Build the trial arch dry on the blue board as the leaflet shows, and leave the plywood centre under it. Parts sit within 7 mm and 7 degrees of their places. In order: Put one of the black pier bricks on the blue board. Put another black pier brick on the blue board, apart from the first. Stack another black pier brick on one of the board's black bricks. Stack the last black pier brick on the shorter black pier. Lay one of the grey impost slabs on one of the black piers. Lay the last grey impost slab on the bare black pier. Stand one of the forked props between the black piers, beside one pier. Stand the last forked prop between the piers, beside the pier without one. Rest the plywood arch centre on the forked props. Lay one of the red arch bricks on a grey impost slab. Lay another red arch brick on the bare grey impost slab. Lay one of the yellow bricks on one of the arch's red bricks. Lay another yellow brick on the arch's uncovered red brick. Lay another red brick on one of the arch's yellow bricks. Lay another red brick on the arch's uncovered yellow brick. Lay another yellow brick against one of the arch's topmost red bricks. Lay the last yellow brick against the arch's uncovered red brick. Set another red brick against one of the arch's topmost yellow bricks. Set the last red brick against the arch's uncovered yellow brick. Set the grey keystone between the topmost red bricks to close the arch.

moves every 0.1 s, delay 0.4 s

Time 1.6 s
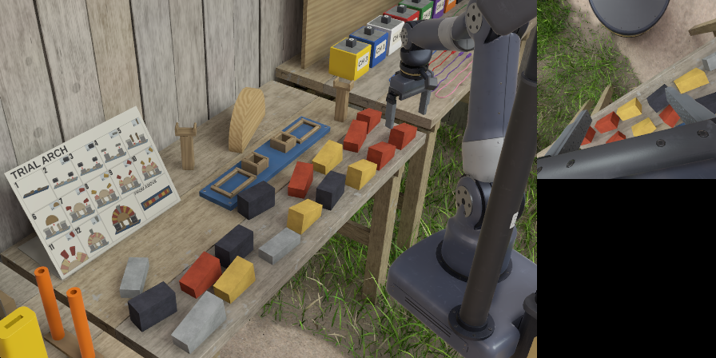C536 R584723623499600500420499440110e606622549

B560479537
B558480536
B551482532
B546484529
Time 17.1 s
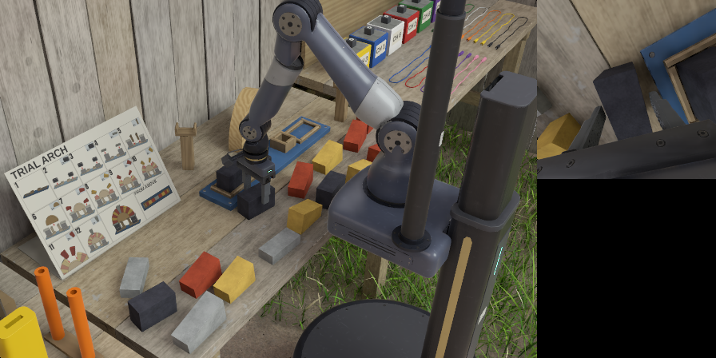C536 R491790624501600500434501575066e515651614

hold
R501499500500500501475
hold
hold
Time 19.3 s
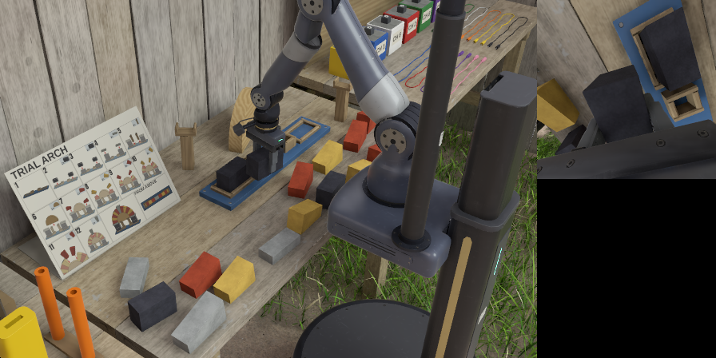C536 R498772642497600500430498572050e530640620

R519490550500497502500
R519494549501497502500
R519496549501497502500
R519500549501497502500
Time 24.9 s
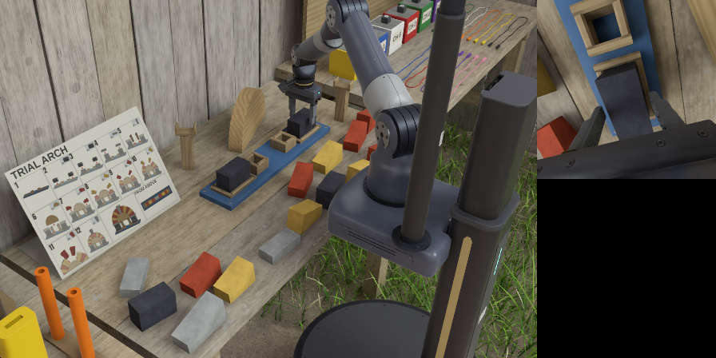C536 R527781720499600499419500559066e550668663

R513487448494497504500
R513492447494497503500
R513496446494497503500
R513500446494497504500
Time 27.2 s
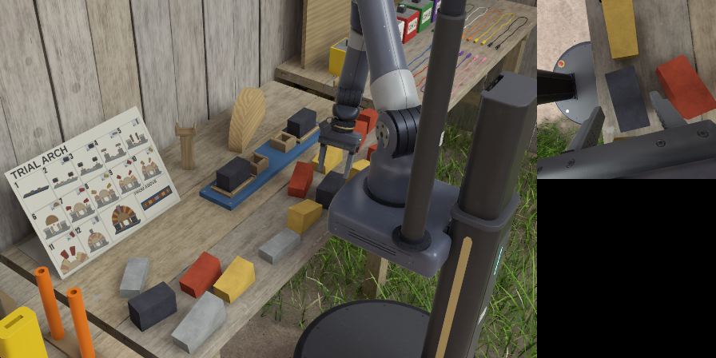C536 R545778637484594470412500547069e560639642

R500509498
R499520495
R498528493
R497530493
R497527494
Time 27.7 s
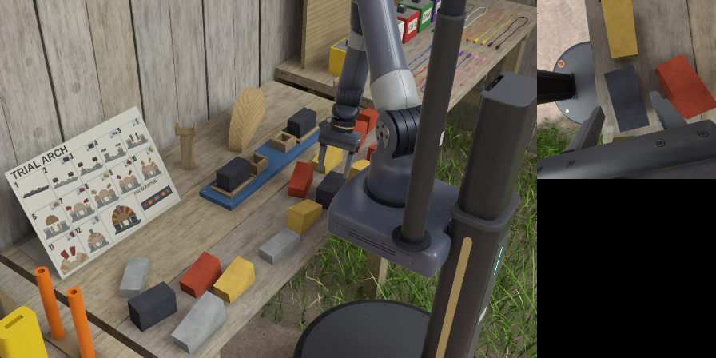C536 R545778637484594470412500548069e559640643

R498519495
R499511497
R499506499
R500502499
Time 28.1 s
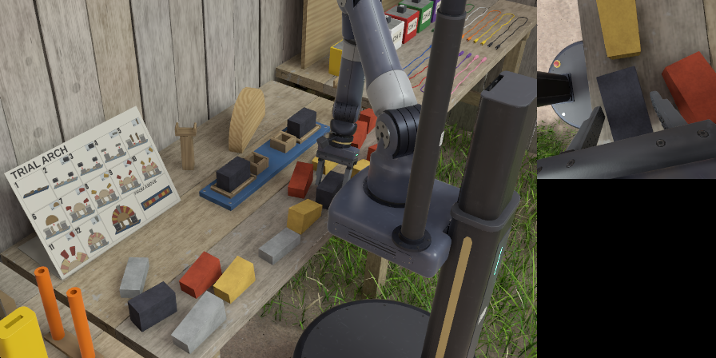C536 R544790634484594470412501548069e555649651

hold
hold
R500500500500500500472
hold
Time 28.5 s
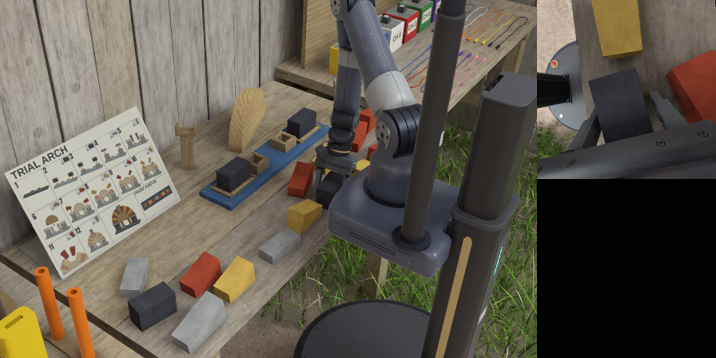C536 R544795633484594470412501547069e552656655

hold
hold
hold
hold
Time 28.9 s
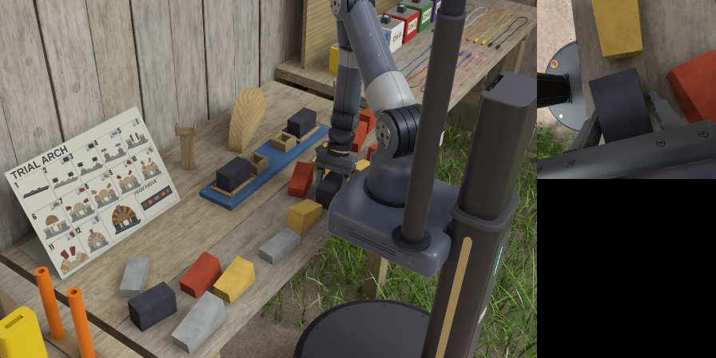C536 R544795633484594470412501547060e552656655

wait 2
R500494500
R500488500
R501478499
R501468502
R498463511500501500500
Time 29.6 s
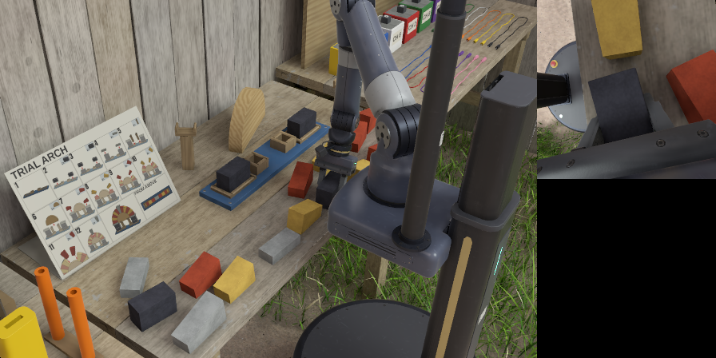C536 R544795633484594470412500547050e551656656

R495463523
R493469536500502500500
R491475545
R490481550500502500500
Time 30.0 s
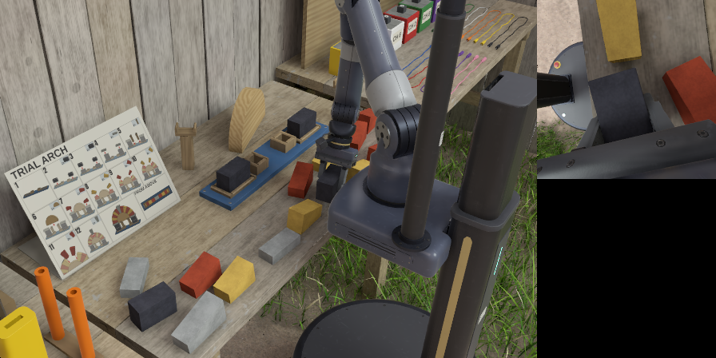C536 R544787634484594470412500547050e554647649

R489484551500503500500
R489487551500503501500
R489489551501503501500
R489491551501503500500
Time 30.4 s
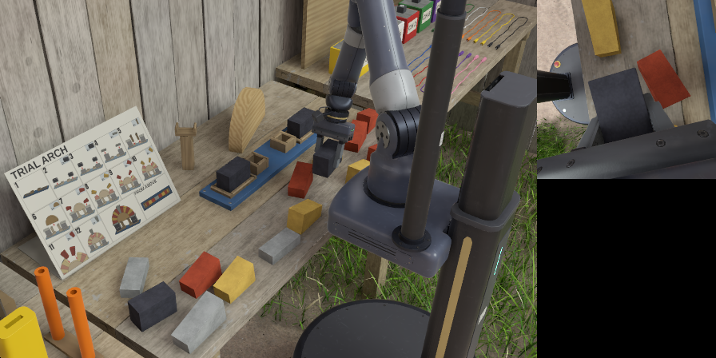C536 R540774648483594470413500549050e559639641

R489492550501503500500
R489494551501503500500
R489494552500502500500
R489495552500502500500
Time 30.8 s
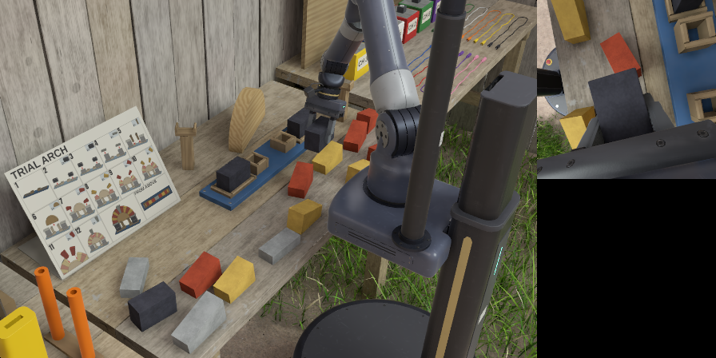C536 R535769671481594470415500553050e560642646

R489497551501503501500
R490499546
R492501539501502500500
R494504527
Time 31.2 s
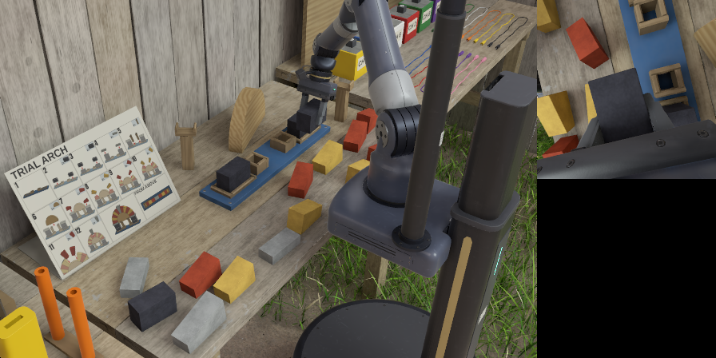C536 R530767694481594471417501556050e559651654

R496506516
R499503507
R500499502
hold
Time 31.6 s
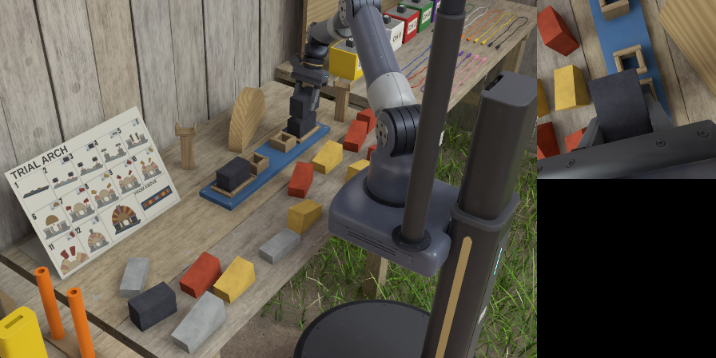C536 R526767714480594471419501559050e558665663

hold
hold
hold
R501497498
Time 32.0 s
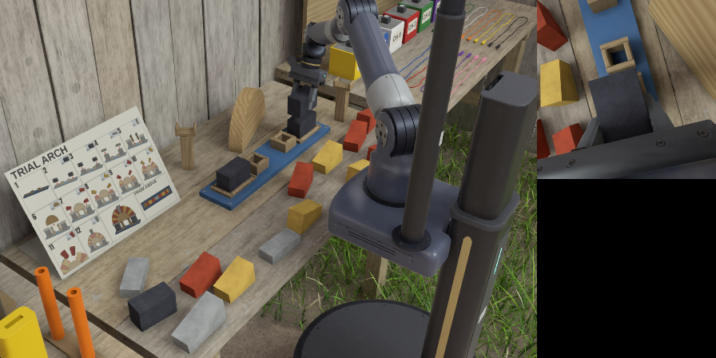C536 R525770718480594472419500559050e557670666

hold
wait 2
R500500500
R500504500
R500507500
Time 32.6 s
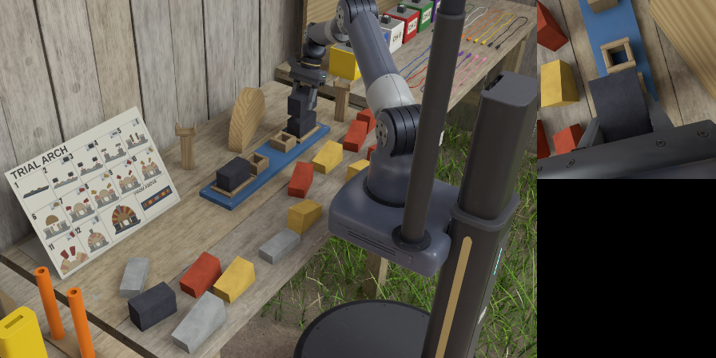C536 R525770718480594472419500559050e557669666

R501506500
R501504499
R501501499
R500499499
R500498499
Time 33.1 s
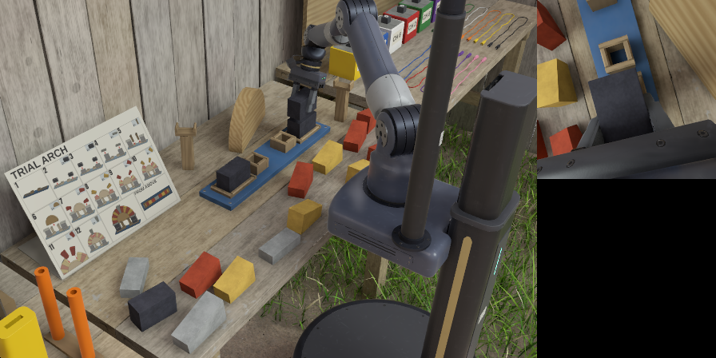C536 R525772718480594472419500559050e557671667

R500498499
hold
hold
R501499499500500500516
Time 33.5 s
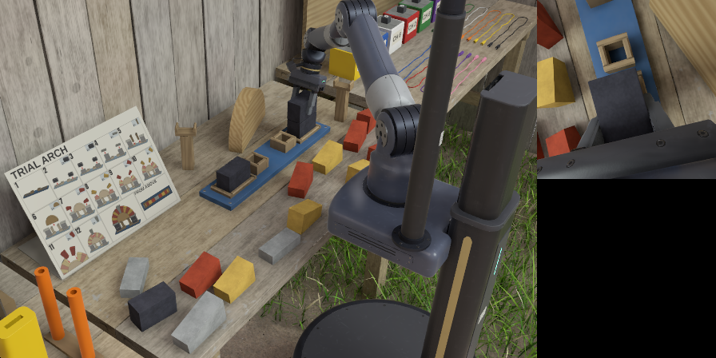C536 R525774718479594472419500559050e557672667

hold
hold
hold
hold
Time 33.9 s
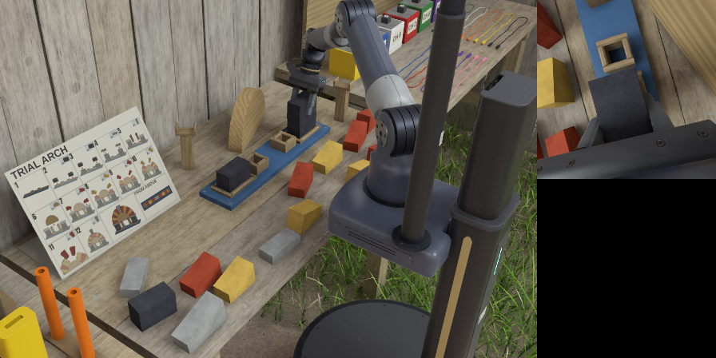C536 R525774718480594472419500559050e557672667

hold
R501495500
R502488502
R504478504
R506470505
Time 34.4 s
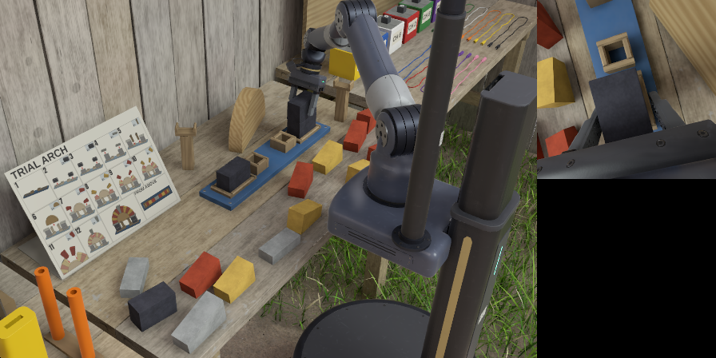C536 R525774718480594472419500559066e557673667

R506462505500499500500
R504459501500498500500
R497464487501496500500
R489470472501494500503
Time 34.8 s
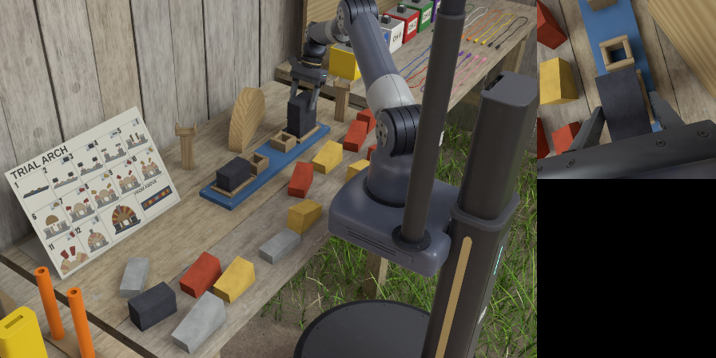C536 R526768720480594472419500559066e557671666

R483479459501490499500
R481487454501486499500
R480492454501483499500
R481495456502482499500
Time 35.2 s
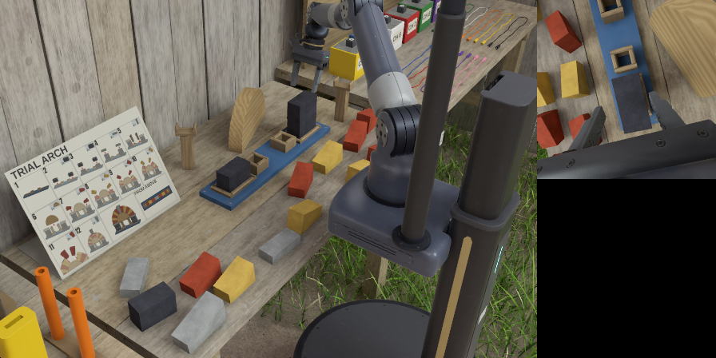C536 R526752717481594472417499556066e559662662

R482497458502482499500
R482498457502481500500
R482500459502481500500
R482500459502481500500
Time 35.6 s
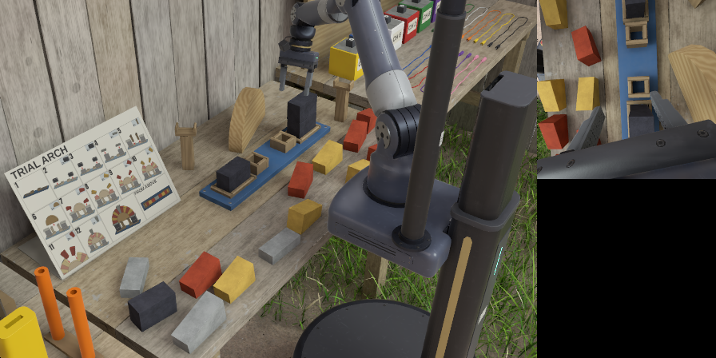C536 R517747698489595471407500536069e554649650

R482501458502481500500
R482502459502482500500
R481502460502482500500
R481503459502481500500
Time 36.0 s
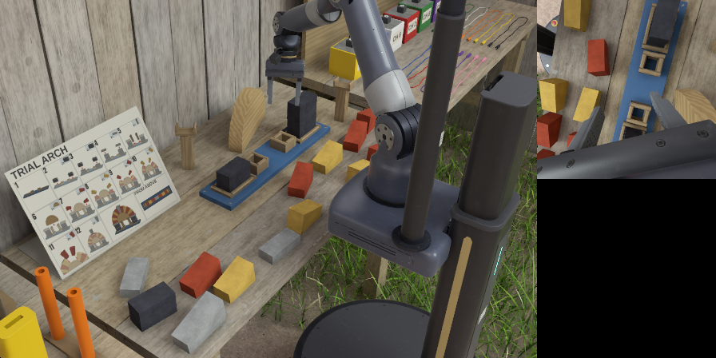C536 R509747679497596472400500508069e548641640

R481503458501481501500
R482503460501482501500
R482504460502482501500
R481504459502481501500
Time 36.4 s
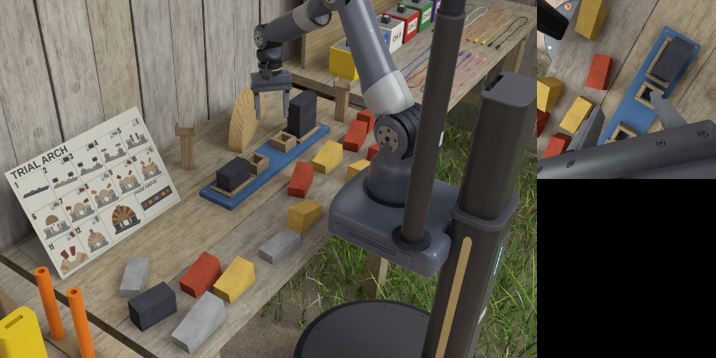C536 R501748662505597476402500479069e542637629

R481504458501481502500
R481505460501482502500
R481505459502481502500
R481505459502481502500
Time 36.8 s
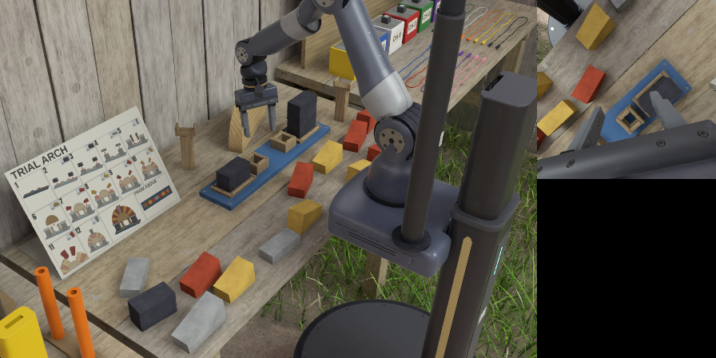C536 R492750644510598481412500453069e537635620

R481505460501482502500
R480506460500482502500
R480506460501481502500
R481506459501481502500
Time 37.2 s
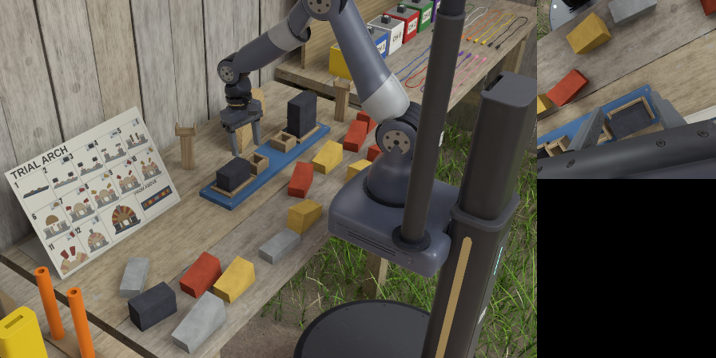C536 R484752626513598488429500429069e531635610

R481506460500482502500
R480506459500481502500
R481506461500482502500
R481507460500482503500
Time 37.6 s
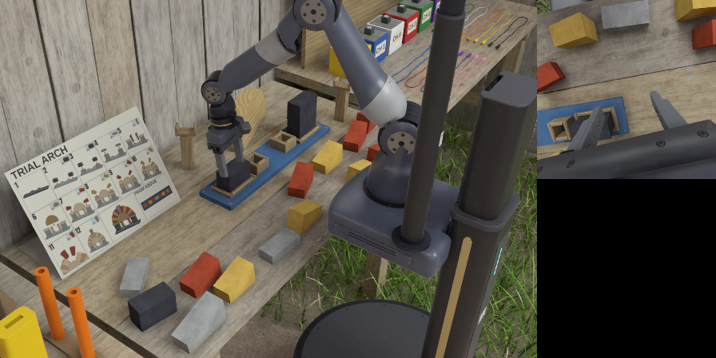C536 R475755608513599493452500412069e526636600

R481507460500481503500
R481507459500481503500
R480508459500481503500
R481508460499482502500
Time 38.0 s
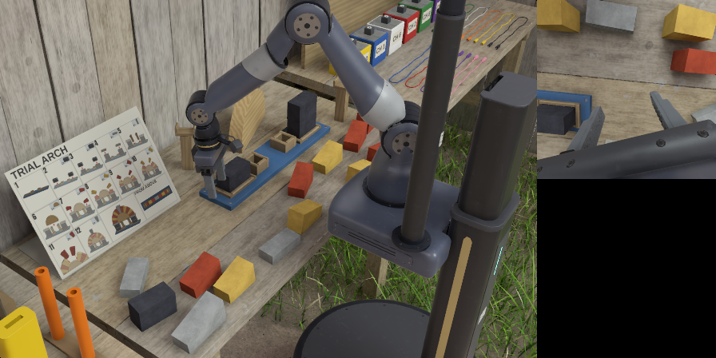C536 R466758590512599497478500402069e520640591

R481508460499482502500
R481508460499481503500
R480508459499481503500
R481508460499482502500
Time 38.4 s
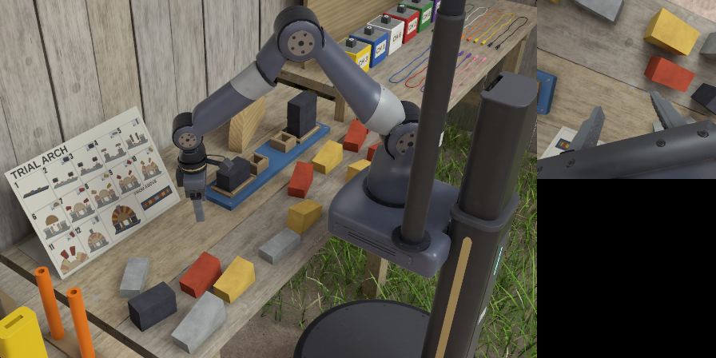C536 R457762572508600501507500400069e514645581

R481510460499482502500
R480511458498482502500
R479512456498483502500
R479513455499485502500
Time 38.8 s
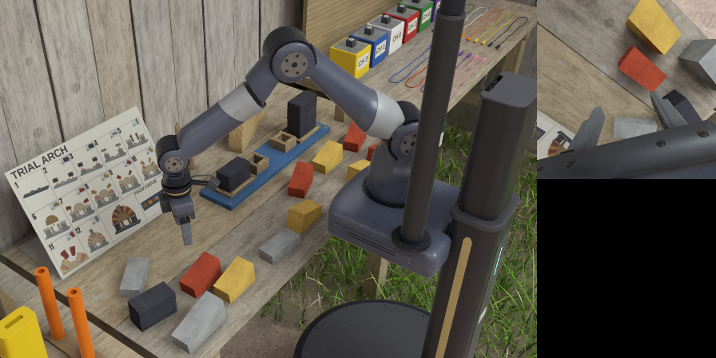C536 R448766554505600501535500406069e509653571

R481514459499490502500
R484515465499494501500
R489515477499497501500
R494513487499498501500
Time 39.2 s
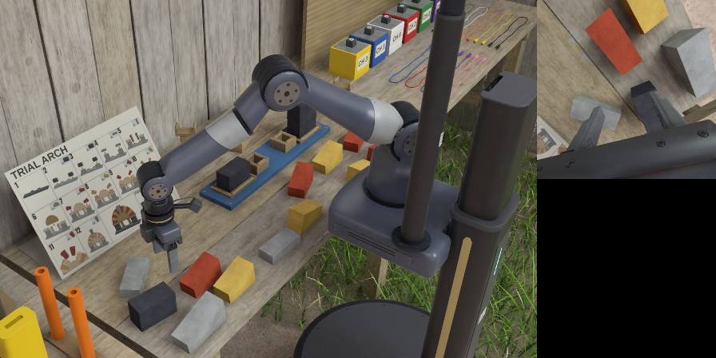C536 R439771536502600500558499419069e504664561

R498507494
hold
hold
hold
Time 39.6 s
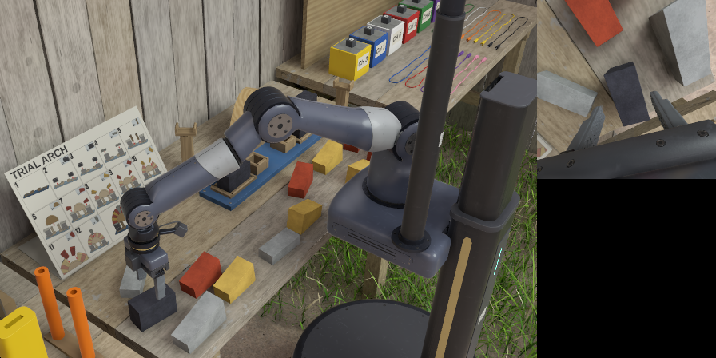C536 R432778522501600500565499424069e500678553

hold
hold
R501499502
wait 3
R502509501
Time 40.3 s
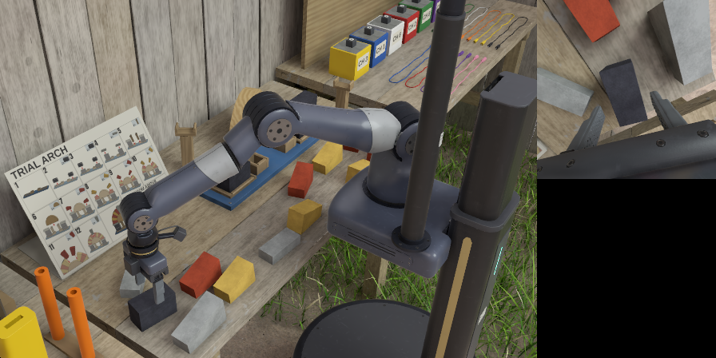C536 R432779521501600499566499425069e500681552

R502519501
R502527500
R501529500
R501526500
R501519501
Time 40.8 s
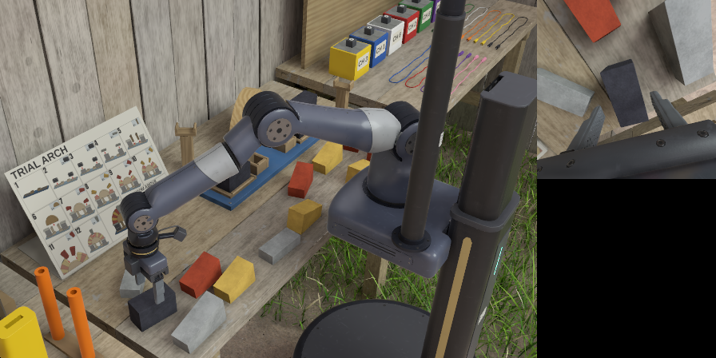C536 R432779522501600499566499425069e499681552

R501511501
R500506501
R501502500
hold
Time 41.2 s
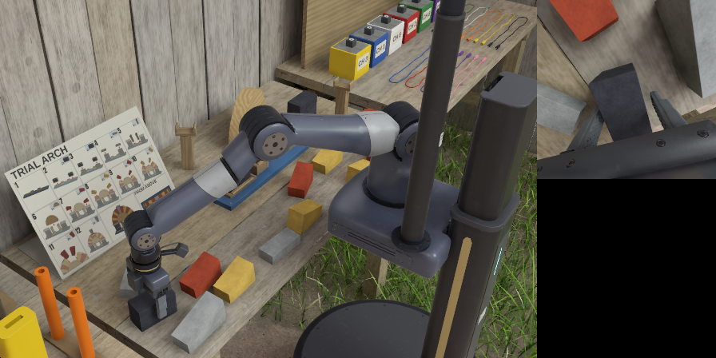C536 R432793522501600499566499425069e497690551

R501498500500500500472
hold
hold
hold
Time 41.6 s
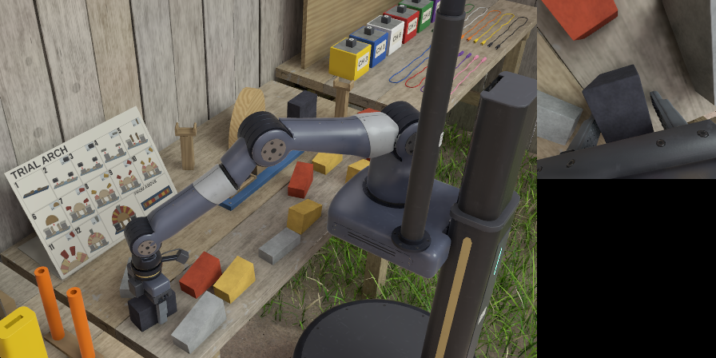C536 R432797522501600499566499425069e497692551

hold
hold
hold
hold
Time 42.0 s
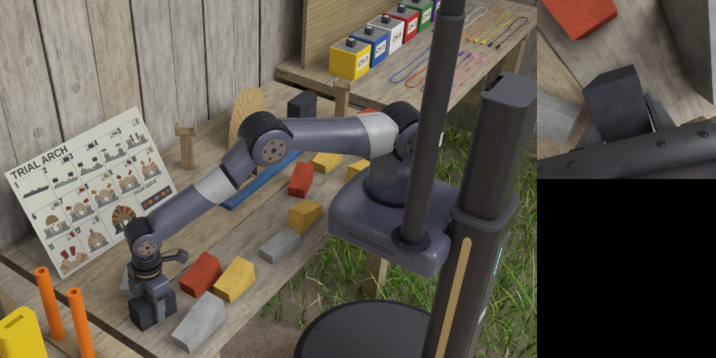C536 R432796522501600499566499425050e497692551

R501495500
R501490501
R501479504
R503471511
R508465522500499500500
R512467532500498500500
